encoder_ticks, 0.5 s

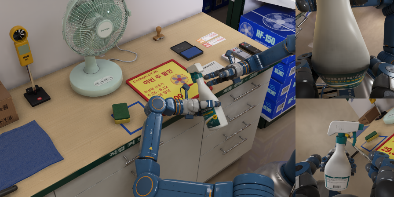R joints 25 41 0 94 66 86 -4, 510 -170 1093, 17 99 0, 68 -12 -72, 92, tips 0 -58 116, 15 56 117, -15 56 117. L joints 41 105 96 92 132 -74 -102, 438 -64 1043, -40 -90 -20, -63 11 77, 96, tips 0 54 116, 15 -65 118, -15 -65 117. Torso joints 198. Camera -249 735 1995, 60 -45 -66, -60 -80 -1
2337,2514,2049,3117,2795,3026,1999,92,0,-58,116,15,56,117,-15,56,117,2512,3238,3140,3093,3551,1205,882,96,0,54,116,15,-65,118,-15,-65,117,198

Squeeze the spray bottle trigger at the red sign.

2289,2529,2081,3152,2839,2953,1972,81,0,-53,116,15,52,117,-15,52,117,2513,3237,3141,3095,3552,1205,882,81,0,31,114,17,-50,122,-13,-43,121,198
